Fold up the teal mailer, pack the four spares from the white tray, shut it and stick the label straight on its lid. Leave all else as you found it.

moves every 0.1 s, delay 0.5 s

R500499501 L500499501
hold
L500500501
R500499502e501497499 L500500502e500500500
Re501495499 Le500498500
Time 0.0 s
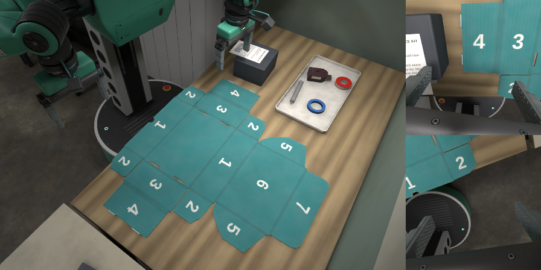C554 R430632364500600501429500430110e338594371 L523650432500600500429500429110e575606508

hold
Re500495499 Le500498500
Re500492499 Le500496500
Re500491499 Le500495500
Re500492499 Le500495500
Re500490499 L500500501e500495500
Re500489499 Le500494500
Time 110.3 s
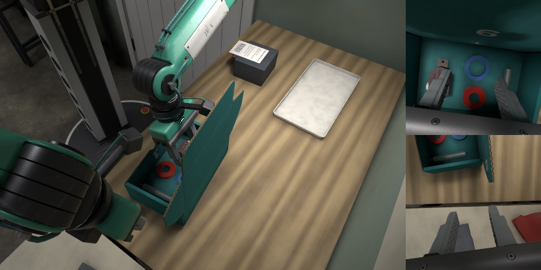C554 R468621296512597523589500454041e376540313 L491652348524596486450500414060e523566430

L507487525500518500497
L507487525500518500500e516485524
L508487525500518500497
L508487525501517500500
L508488526501517500497
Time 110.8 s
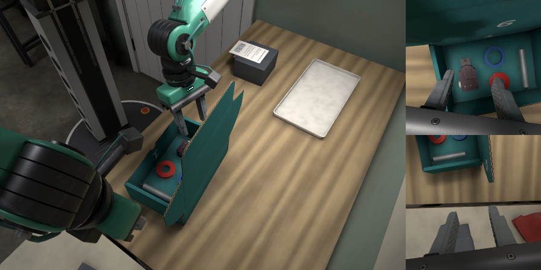C554 R468620296512597523589500454041e376540313 L495641361518596479423500436051e536556442

L508488525500518500500
L509488525500518500500
L510487524500518500500e510486529
L510487524501518500500e508483526
L511487524501518500500
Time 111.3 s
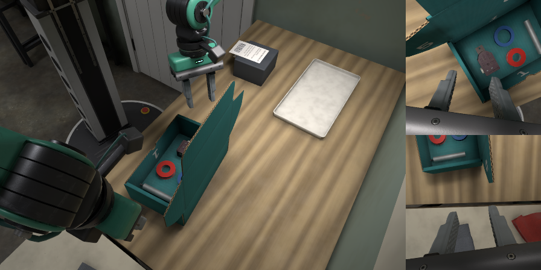C554 R468620296512597523589500454041e376540313 L500634374510596475406501465042e545549457

L512487522500518500497
L515488520500517500500
L518488516500518500500
L521489510500518500500
L524490502500518500500
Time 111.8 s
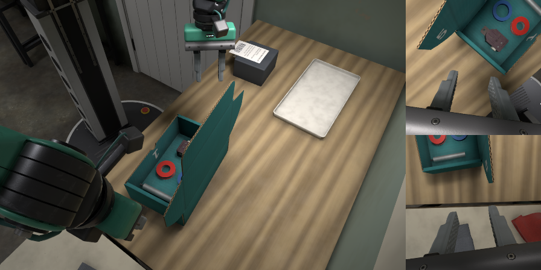C554 R468620296512597523589500454041e376539313 L505628387501596473400500499042e551541473

L525491496501518499500
L519494495501514499500
L508497498500507500500
hold
L499498501
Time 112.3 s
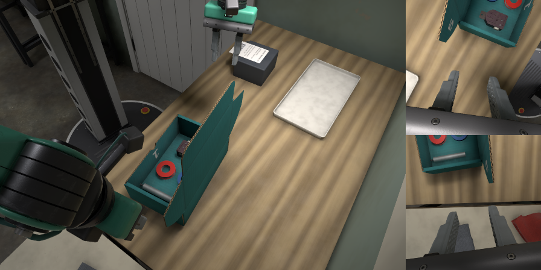C554 R468620296512597523589500454041e376540313 L515622395492596475405500532039e553536489

hold
R498499501
R497499500500501500500 L499500499 B500498502
R495499500500502500500 L499500498500501500500 B500496506
R493499500500502500500 L498499497500502500500 B500494509
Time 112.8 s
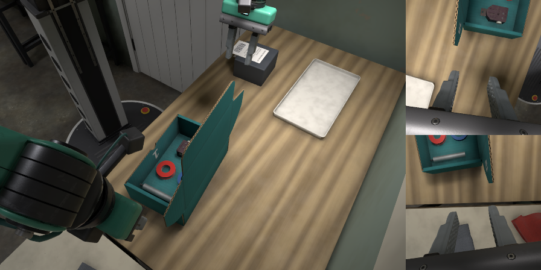C554 R468620296512597523589500454041e376540313 L521620394488596477412500547039e553535491

R490499500500502500500 L498499496500503500500 B500493511
R489499501500503500500 L498499495500503499500 B500491513
R487499501500503500500 L499499494500503499500e499498489 B501489516
R486499500500503500500e489498498 L498499493500503500500 B501488518
R485499499500504500500e489497499 L498499491500504500500 B500487520
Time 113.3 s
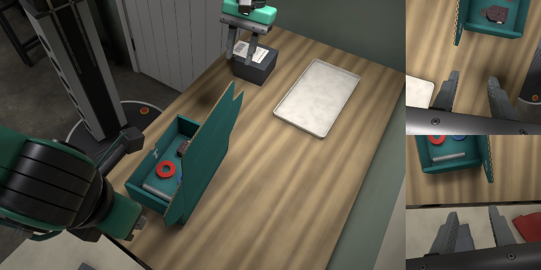C554 R468620296512597522588500453041e376539312 L522620394487597477412500547039e552535491

R484498500500504499500e487497499 L499499491500504500500e500501491 B500486521
R483499501500504500500 L498499492500504500500 B501485522
R483499500500505500500 L497499491500505500500 B501485522
R484498499501505500500 L498499490499505500500 B500485523
R482500500501504500500 L498500491499504500500 B500485523
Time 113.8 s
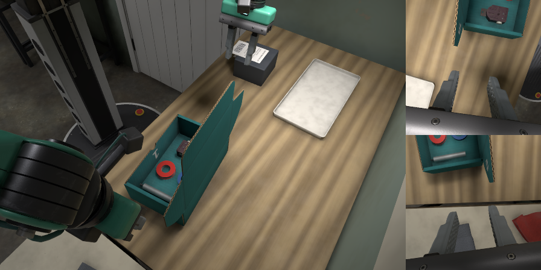C554 R468620296512597522588500453041e374539307 L521620394488597477412500547039e547534492

R483499501500504500500 L499499492500504500500 B501485522
R484499501500504500500 L498499493500504500500 B501486521
R485499500500504500500 L498499492500504500500 B500487520
R486499500500504500500 L499499493500504500500 B500488519
R487498501500503500500 L499499495500504500500 B500489517
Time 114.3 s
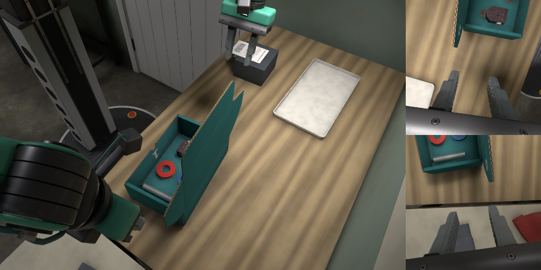C554 R468620295512597523588500453041e373537298 L521620393488596477412500547039e539535493

R489499501500503500500 L499499496 B501490515
R492499501500502500500e497496500 L499500496500502500500 B500492512
R493499501500502500500e498495500 L499500497 B500494509
R495498501e499499500 L499499499499502500500 B500495507
Re502501500 L499498500499501499500
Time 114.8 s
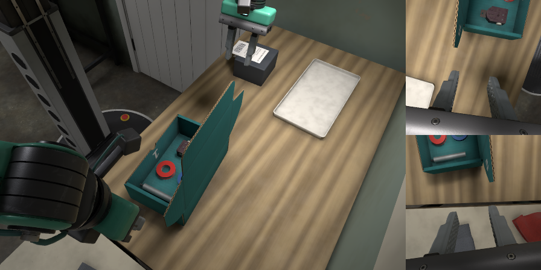C554 R468620295512597523588500453041e372537290 L521619393487597477412500547039e531536494

hold
L500499501500500500500
R499500502
hold
L499499501
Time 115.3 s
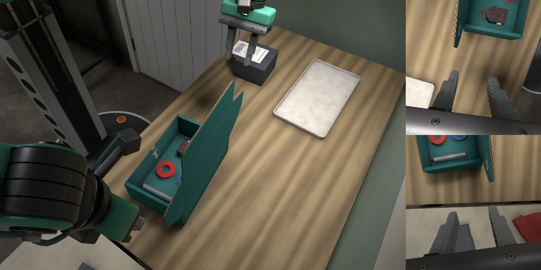C554 R468621295512597523589500454041e372535286 L521620393488596477412500547039e527537495

hold
hold
hold
Re502507500
Re499516499
R499499501e497521499 Le501501498
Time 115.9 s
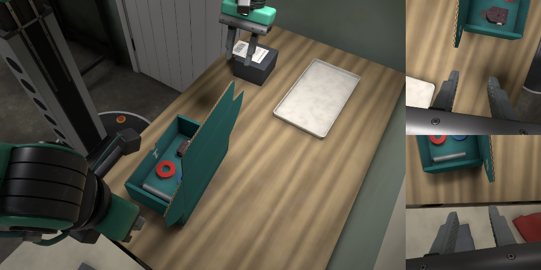C554 R468621295512597523589500454041e372535286 L521620393488597477412500547039e527536494

Re498520500
R499499500e497522501
Re499520501
hold
hold
hold
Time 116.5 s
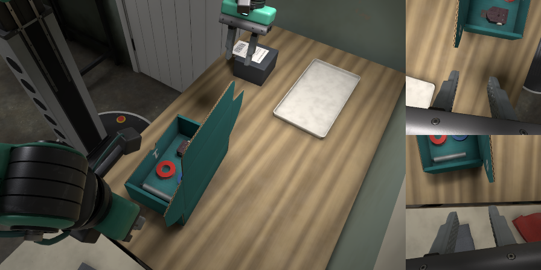C554 R468620295512597523589500454041e370540286 L521619393488596477412500547039e527536494

hold
R519504511500500501500 L502504479501500501500
R537510521501499502497 L504510458501499502500e499511452
R539517522501499502500 L504517456501499502500e496514450
R529522517500500501494 L502522467501499502495e495516461
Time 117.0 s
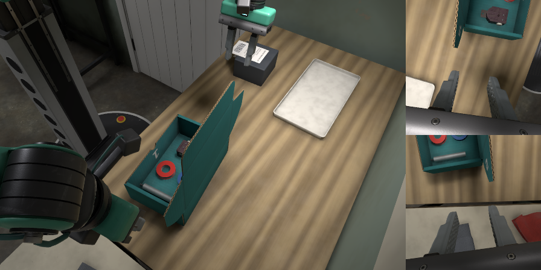C554 R468620295512596523589500454041e369547286 L521620393488597477412500547039e527537495

R515525515500500500500 L496525481
R504525512 L493525492
R500516507 L495517498
hold
hold
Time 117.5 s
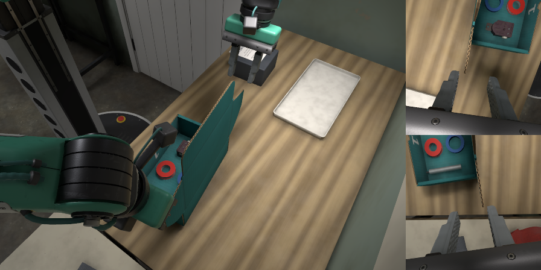C554 R479625302509596524589503455038e382550288 L523624380486597478412497547039e527540480

R500499501500500500466 L500499501500500500466
hold
hold
hold
hold
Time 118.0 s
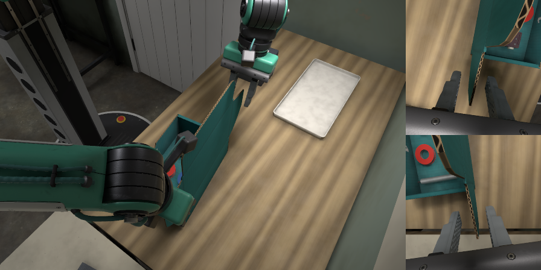C554 R484635306509596525589503455034e388555290 L521634374485597479411496546034e525547472

L499499501500500500500
hold
hold
hold
R499498502
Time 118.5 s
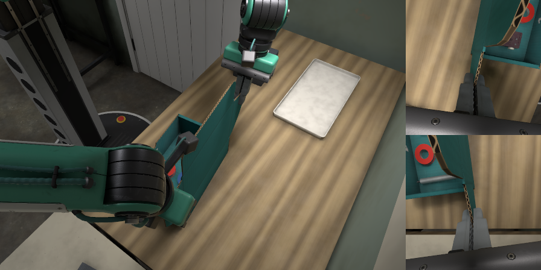C554 R484635306509596525589503454002e388555290 L522634374485597479411497546002e525547472

R500497503
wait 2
L499499501
hold
R500498503500500500506 L499499501500499500506
R498498504499506500500 L497499502501493500500
R496498505499514499500 L494499503501485500500
R495498506500518499500 L492499503501481500500
R495498506500518500500 L491499503501481500500e500493497
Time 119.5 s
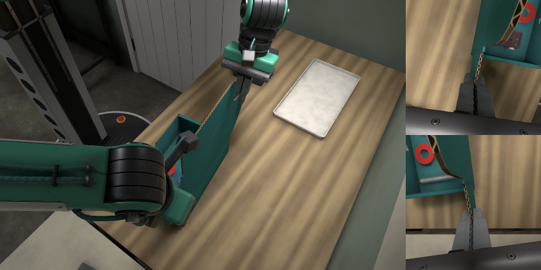C554 R484635306509597525589504454002e388555290 L522634374485596478411497546002e525547473

R496498507500518500500e495496498 L492499502501481500500e499492495
R496498507500518500500e496495498 L492499501501480501500e498494494
R496498507500518500500 L492499501501480501500
R496498508500519500500 L492499501501481500500
R497498508500519500500 L492499500501481500500
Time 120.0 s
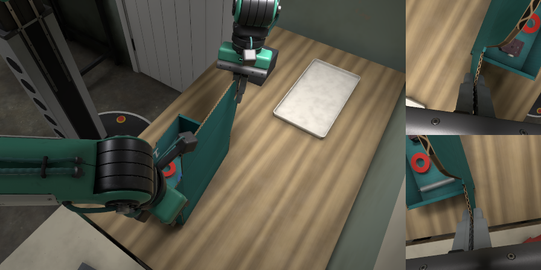C554 R482635307513597521578503438002e385555289 L520634375491597476404498526003e526545474

R497498508500518500500 L491499500501481500500
R498498508500518500500 L491500500500481500500
R498498509500518499500 L490500500499481499500
R497499510500518498500e500499500 L490500499499481498500e498497488
R496499510499518497500e497497499 L489500499499481497500e498497487
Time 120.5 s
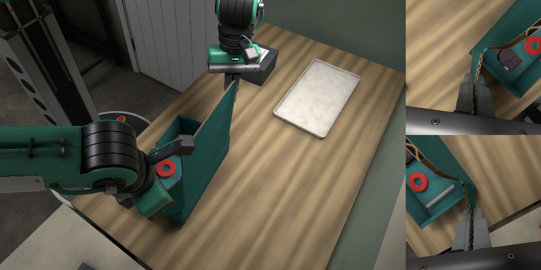C554 R480635310519597515553503415002e381553288 L516634375500597476400498490003e526541472

R496499510499518497500 L489501499498481497500e497502487
R496500511499518497500 L489502499497481497500e498504488
R497500511500518496500 L491501499497482497500
R498500511500517496500 L491501499497482497500
R498500510500517496500 L491502498497481497500
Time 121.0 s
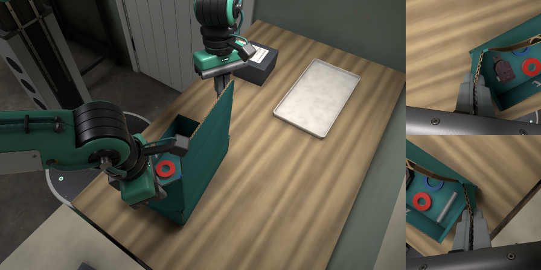C554 R478635313524597506522501402002e378552288 L512634374511597477410500456003e525539469

R498500510500518496500 L491502498496481497500
R498500510500518496500 L491502497496481498500
R499500510501518496500 L492502498496482498500e495509487
R499501510501517495500 L495502499497489498500e496503489
R499501509501516495500e506507502 Le497503496
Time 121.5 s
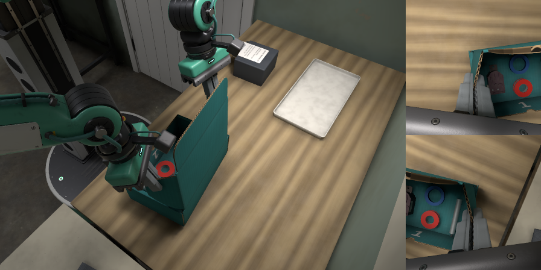C554 R476635317530595494488497401002e377553287 L507635373525594479431502428003e523540463

R495504509498511491500 L495505504497499494500
R491507509494504487500 L491509507493499489500
R487510509492500485500 L487512509492500486500
R487511508492499485500 L488513508492500485500e494515488
R489512508493500485500 L489514507491499485500
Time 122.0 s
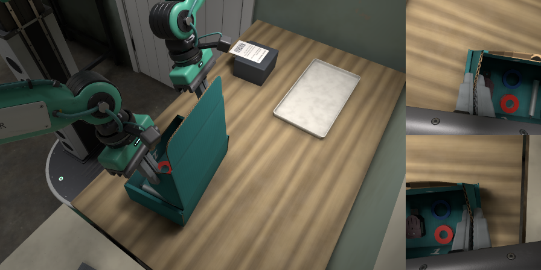C554 R476637321534592482456499410002e378558288 L504636372535592482453500412003e521544457

R490512507493500485500 L490515507491499486500
R491512507492500485500e487521506 L491516507492500486500
R492512506492500485500e489521507 L492516507492500486500
R493513505492500485500e490522508 L492516506491500486500e488532490
R493513505492500485500 L493516505491500486500e487541497
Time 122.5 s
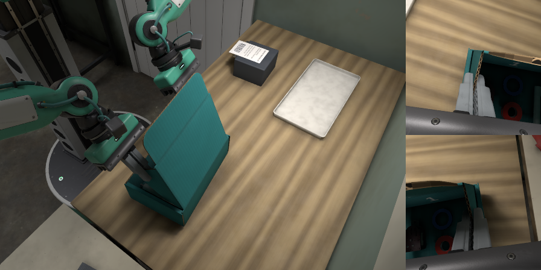C554 R471641325552580470450500413002e371565289 L500639374552580472453500412003e520549453

R493514504492500485500 L494516505491499485500e486544501
R494513504492500486500 L494516505492499486500e485542503
R496508504495499491500 L496511504494500491500e489528503
hold
R500499501500500499500
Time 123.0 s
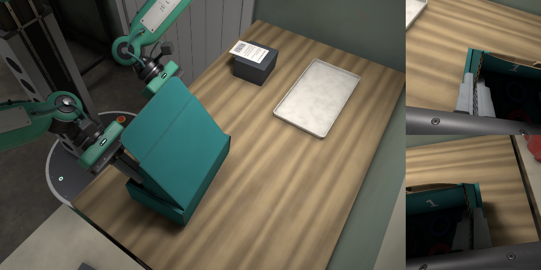C554 R466649328573554459450501413002e364578293 L494648377574555460453499412003e514563446

hold
L500500502500500500500
hold
R500498502501500500518
hold
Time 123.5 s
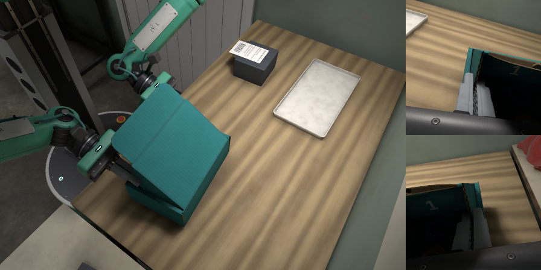C554 R464654329581537455451501413002e362587297 L492653378581538456453498412003e508579447

hold
R500499501
R498498502
R483492510
R467485519499499500500
R468485513495496503500
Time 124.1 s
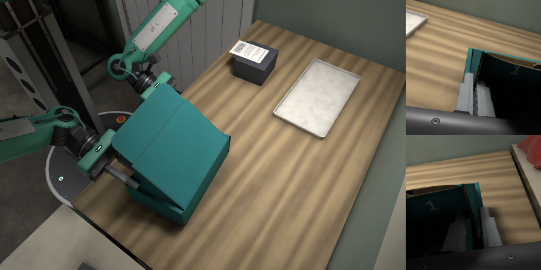C554 R464654329581538455451501413020e362587297 L492653378581538456453499412003e508579447

R479490501490493506500e488484493
R489494495487491508500
R492496496486490509500
R491496497486490509500
R491495497486490509500
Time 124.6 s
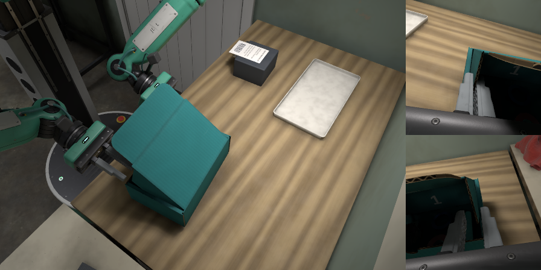C554 R457651333581538455451501413020e357586297 L492653378581537456453499412003e508579447

R492494497486490509500
R492493498486490509500e495484495
R494492498486490509500e495484495
R495491498486490509500e494485496
R496490500487490509500e496485496
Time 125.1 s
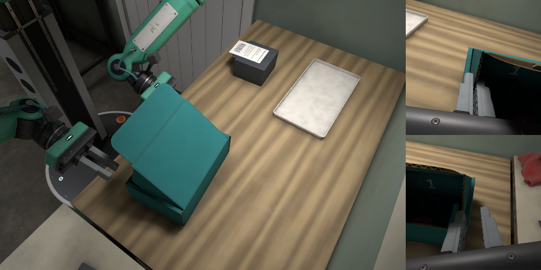C554 R448647331583540461470472409020e351578293 L492653378581538456453499412003e508579447

R497489501487490509503e498485496
R498489502486490509500e499487497
R500489502486490509503e500488497
R500489502486490509500e501488497
R500489502486490508505e501487496
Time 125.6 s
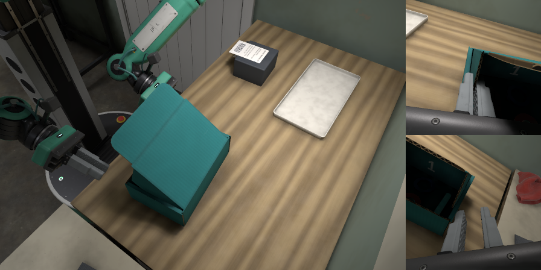C554 R445644329582545466495446416020e347569291 L492653378581538456453499412003e508579447

R500489503487490508500
R501489503487490509504
R501489503486490509500
R501489503486490509505
R501489503486490509500e501494499
